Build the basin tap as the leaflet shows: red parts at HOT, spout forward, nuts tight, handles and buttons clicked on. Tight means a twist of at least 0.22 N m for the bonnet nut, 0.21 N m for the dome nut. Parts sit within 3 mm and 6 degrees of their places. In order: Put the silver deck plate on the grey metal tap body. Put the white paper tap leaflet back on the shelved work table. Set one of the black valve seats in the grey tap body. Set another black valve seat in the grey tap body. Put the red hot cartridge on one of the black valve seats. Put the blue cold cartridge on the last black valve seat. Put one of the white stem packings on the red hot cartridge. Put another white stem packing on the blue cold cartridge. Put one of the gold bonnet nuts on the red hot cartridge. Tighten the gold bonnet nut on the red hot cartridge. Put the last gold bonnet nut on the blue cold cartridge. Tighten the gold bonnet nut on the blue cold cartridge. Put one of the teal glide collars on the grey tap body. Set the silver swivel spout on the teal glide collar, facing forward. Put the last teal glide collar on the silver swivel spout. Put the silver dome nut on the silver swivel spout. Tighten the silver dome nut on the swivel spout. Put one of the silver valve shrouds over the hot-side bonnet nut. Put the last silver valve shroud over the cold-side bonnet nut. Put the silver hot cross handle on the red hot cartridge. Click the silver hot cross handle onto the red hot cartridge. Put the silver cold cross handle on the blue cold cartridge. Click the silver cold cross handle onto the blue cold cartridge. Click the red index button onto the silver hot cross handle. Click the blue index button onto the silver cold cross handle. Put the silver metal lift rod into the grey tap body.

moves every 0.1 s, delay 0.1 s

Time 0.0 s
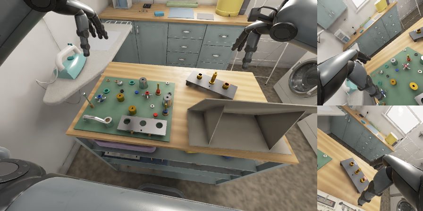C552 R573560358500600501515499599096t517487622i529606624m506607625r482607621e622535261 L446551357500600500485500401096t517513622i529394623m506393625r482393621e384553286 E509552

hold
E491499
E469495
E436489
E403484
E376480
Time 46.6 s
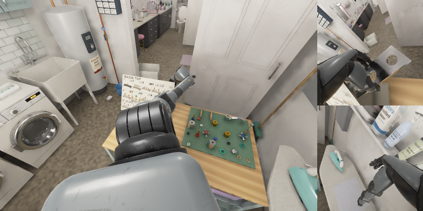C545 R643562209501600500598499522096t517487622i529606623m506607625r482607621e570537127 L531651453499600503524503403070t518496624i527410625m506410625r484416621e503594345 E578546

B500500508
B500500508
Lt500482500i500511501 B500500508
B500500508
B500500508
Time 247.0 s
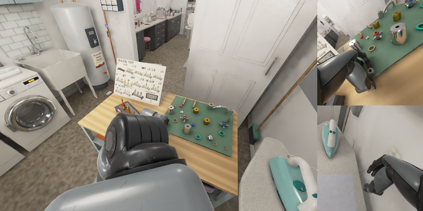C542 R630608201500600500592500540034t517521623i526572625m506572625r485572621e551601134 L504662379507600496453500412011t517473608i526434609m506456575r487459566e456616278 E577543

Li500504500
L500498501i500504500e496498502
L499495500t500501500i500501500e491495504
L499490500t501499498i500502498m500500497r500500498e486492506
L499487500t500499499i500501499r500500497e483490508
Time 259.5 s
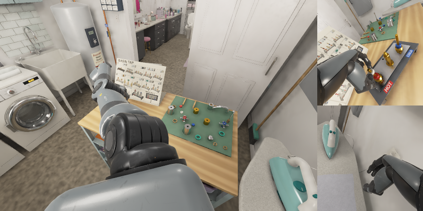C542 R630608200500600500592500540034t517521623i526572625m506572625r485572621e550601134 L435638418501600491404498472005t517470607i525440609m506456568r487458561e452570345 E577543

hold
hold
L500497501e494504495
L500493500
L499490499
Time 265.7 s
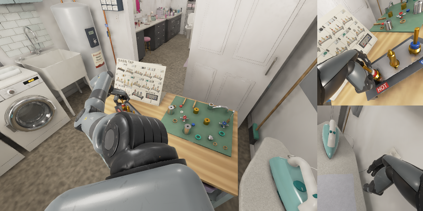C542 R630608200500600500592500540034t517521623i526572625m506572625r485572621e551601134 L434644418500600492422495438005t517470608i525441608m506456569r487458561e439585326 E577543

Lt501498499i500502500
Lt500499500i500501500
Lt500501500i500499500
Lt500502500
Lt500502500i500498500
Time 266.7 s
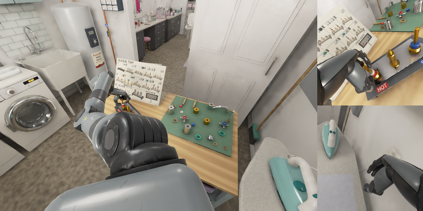C542 R630608200500600500592500540034t517521623i526572625m506572625r485572621e551601134 L434644418500600492422495438015t517476608i526434609m506456570r487459562e439585326 E577543

Lm500500503r500501503
L500499500t501499499
Lm500500501r500500501
L500495500
L500489500
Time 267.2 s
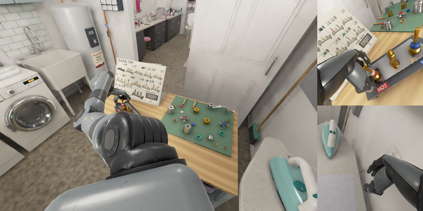C542 R630608200500600500592500540034t517521623i526572625m506572625r485572621e551601134 L434644418500600492422495438016t517476607i526431609m506456574r487460566e439585326 E577543

L500477500
L502467500
L512463500500499499500
L526467499500497499500
L540484498500493500500
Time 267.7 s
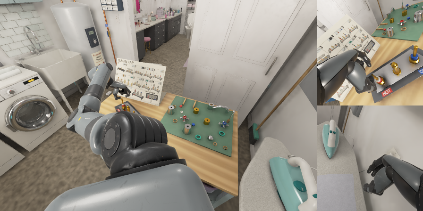C542 R630608200500600500592500540034t517521623i526572625m506572625r485572621e551601134 L439629418500600492423495437015t518476607i526431609m506456574r487460566e436583323 E577543

L552501498500491500500
L557511498500489499500
L558514498500489499500
L558515498500489499500
L558514497500489499500
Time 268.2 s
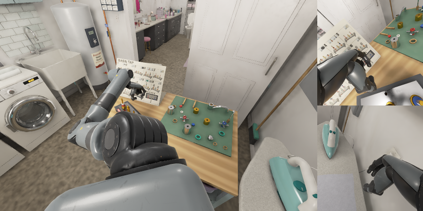C542 R630608200500600500592500540034t517521623i526572625m506572625r485572621e551601134 L467631417503600493435496424015t518476607i526431609m506456574r487460566e436591316 E577543

L557514497500489499500
L557515497501489500500
L557515498501489500500
L558514498500489499500
L557514497501489499500
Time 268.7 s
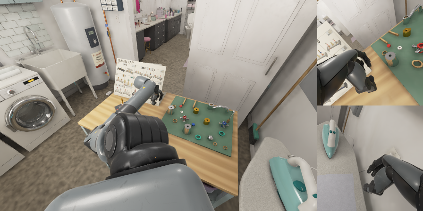C542 R630608200500600500592500540034t517521623i526572625m506572625r485572621e551601134 L498639416506600495453498412015t518476607i526431609m506456574r487460566e446601316 E577543

L557514497501489500500
L557514497501489500500
L557514497501490500500
L551514497501491500500
L542513497501492499500
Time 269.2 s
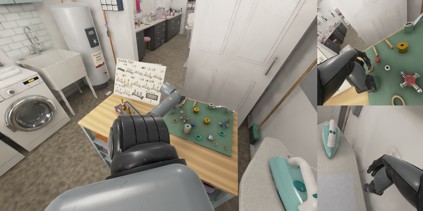C542 R630608200500600500592500540034t517521623i526572625m506572625r485572621e551601134 L529647415508600498471500404015t518476607i526431609m506456574r487460566e464611320 E577543

L525513498500495499500
L510512499500498500500
L501508499
hold
hold
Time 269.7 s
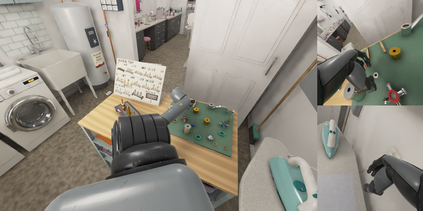C542 R630608200500600500592500540034t517521623i526572625m506572625r485572621e551601134 L538653414509600498477501403015t518476607i526431609m506456574r487460566e474614320 E577543

hold
L501506500t500498500i500502500
L501514500
L500520500
L500521500500501499500i500501500
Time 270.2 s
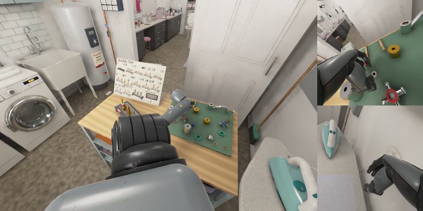C542 R630608200500600500592500540034t517521623i526572625m506572625r485572621e551601134 L538657414509600498477501403013t518475607i526433609m506456574r487460566e475614320 E577543

L501517500
L501511500500500500500
L500505500
L499503499i500499501
Lt499500501
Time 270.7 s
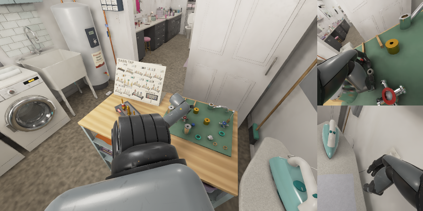C542 R630608201500600500592500540034t517521623i526572625m506572625r485572621e551601134 L539663415510600498476501403012t518474607i526434608m506456574r487460566e476615319 E577543

Lt499501501i500499501
Lt500498501i500502501
L499502499t500496501i500504501
L499501499
L499501500t500496500i500505500
Li500505500
L500499500t500502500i500501500
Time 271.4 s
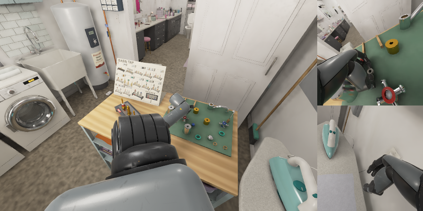C542 R630608201500600500592500540034t517521623i526572625m506572625r485572621e551601134 L539662414510600498476501403007t518470608i525438609m506456574r487460566e476615319 E577543

L500495500t500501499i500502499
L500490500t500498498i500503498m500500497r500500497
L499487500
L499488500t500496499i500503499m500500497r500500497
L499492500i500503499m500500497r500500497
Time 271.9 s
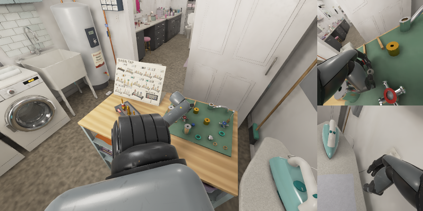C542 R630608200500600500592500540034t517521623i526572625m506572625r485572621e551601134 L539659414509600498476501403006t517470607i525440609m506456572r487460564e475615319 E577543

L500496500m500500497r500500497
Lt501496499m500500497
Li500504499m500500497r500500497
Lm500500497r500499498
L500499500
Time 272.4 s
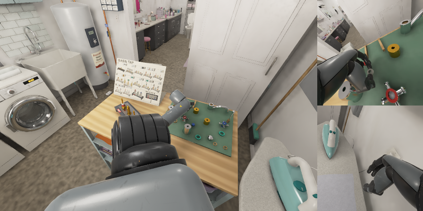C542 R630608200500600500592500540034t517521623i526572625m506572625r485572621e551601134 L538657414509600498477500403005t517470607i525440609m506456568r487460560e475615319 E577543

L500495500
L499489501i500504498m500499499r500499499
L492482503500497500500
L484476505500494500500
L469478508500488500500
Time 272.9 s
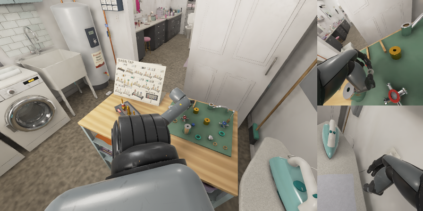C542 R630608200500600500592500540034t517521623i526572625m506572625r485572621e550601134 L537652415509600499478501402005t517470607i525440609m506455565r487458558e474614320 E577543

L456483510500482500500
L450486508500478500500e487500493
L448486505500477501500
L447486501500478501500
L448486496500479501500
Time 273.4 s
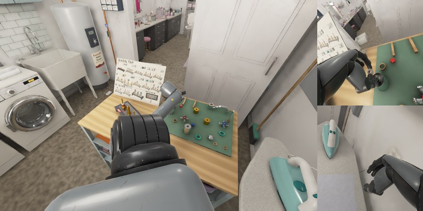C542 R630608200500600500592500540034t517521623i526572625m506572625r485572621e551601134 L515642419510599502511501401005t517470607i525440609m506455565r487458558e468614317 E577543

L449486490500482501500
L450487484500484501500
L452488478500485500500
L454488472500486500500e483501473
L457489467500486501500e484501470
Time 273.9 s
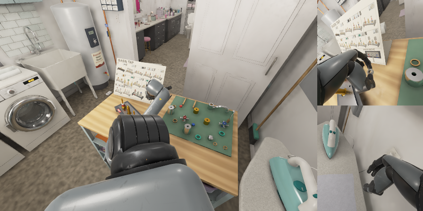C542 R630608200500600500592500540034t517521623i526572625m506572625r485572621e551601134 L487634412509599507543502410005t517470607i525440609m506455565r487458558e461615307 E577543

L460490465500486501500e488501468
L461490464500486500500e491501467
L463491465499486500500e493500469
L468494470499488501500e495499473
L474498476499491501500e497499477
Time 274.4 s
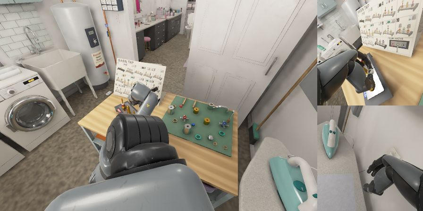C542 R630608201500600500592500540034t517521623i526572625m506572625r485572621e551601134 L465628394507599510565503424005t517470607i525440609m506455565r487458558e455616290 E577543

L485505486499495500500e499500484
L495509494e501500491
L499507499e501500496
L500503500e500500499
hold
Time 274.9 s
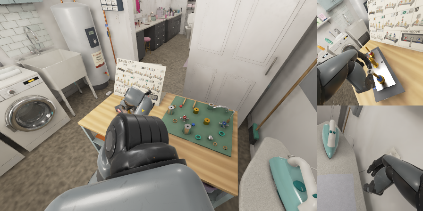C542 R630608200500600500592500540034t517521623i526572625m506572625r485572621e550601134 L458630387506599510572503430005t517470607i525440609m506455565r487458558e454615282 E577543

hold
L502501500501499501500
L503502501502499502500
hold
L500500500500500501500
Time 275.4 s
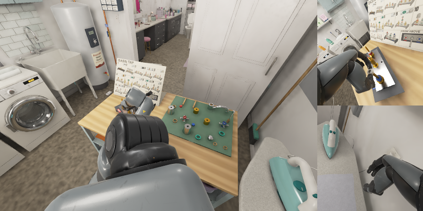C542 R630608200500600500592500540034t517521623i526572625m506572625r485572621e551601134 L459630387505599511572504431005t517470607i525440609m506455565r487458558e455616282 E577543

hold
hold
L499503500
L499507501
L500512500
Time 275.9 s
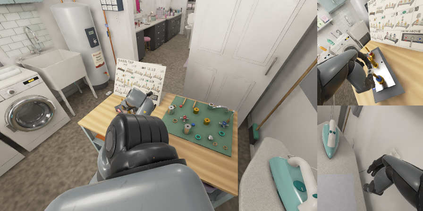C542 R630608200500600500592500540034t517521623i526572625m506572625r485572621e551601134 L458631387503599511572506431005t517470607i525440609m506455565r487458558e455616282 E577543

L500516500
L500521500
L500523500501500500500e495497492
L500519499e490494494
L499512499e491495497
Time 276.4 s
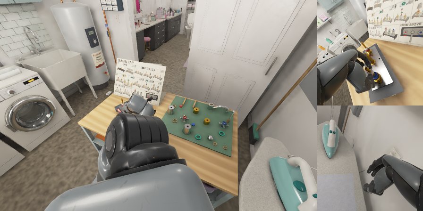C542 R630608200500600500592500540034t517521623i526572625m506572625r485572621e550601134 L458640387503599512572506431005t517470607i525440609m506455565r487458558e455616279 E577543

L499506500
hold
L501500500t501497500i500505497
hold
Li500504498
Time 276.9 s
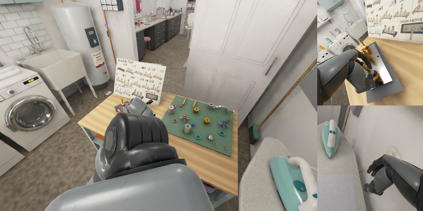C542 R630608200500600500592500540034t517521623i526572625m506572625r485572621e551601134 L458643387503599512572506431005t517470607i525440609m506455565r487458558e453614278 E577543

Lt500499500i500501500
L500500500t500500499i500499500
Lt500501499i500498500
Lt500502500i500498500
Lt500503500i500498500
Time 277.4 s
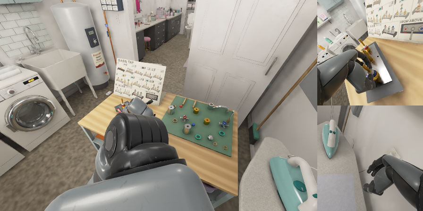C542 R630608200500600500592500540034t517521623i526572625m506572625r485572621e551601134 L458643387503599512572506431007t518471607i525439609m506455565r487458558e453614278 E577543

Lt500505500i501494500m500500501r500500501
Lt500505500i501493500m500501505r500501504
Lt500503500m500500506r500502506
Lm500500506r500501506
Lm500500505r500501505
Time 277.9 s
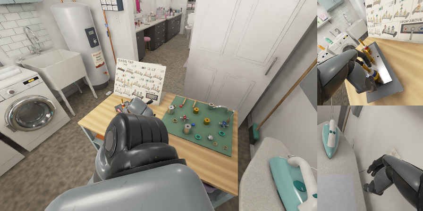C542 R630608200500600500592500540034t517521623i526572625m506572625r485572621e551601134 L458643387503599512572506431015t517476607i526433609m506456568r487459560e453614278 E577543

Lr500500503
L500499500
L500497500
L500494500m500500501
L500484500
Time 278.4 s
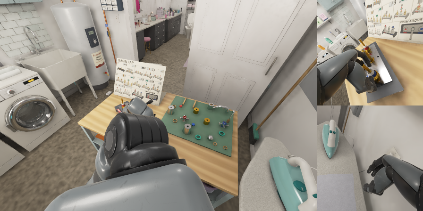C542 R630608200500600500592500540034t517521623i526572625m506572625r485572621e551601134 L458643387503599512572506431017t517477607i526431609m506456574r487460566e453614278 E577543

L499474500
L499467501
L499466501e492495513
L500472500
L500482500
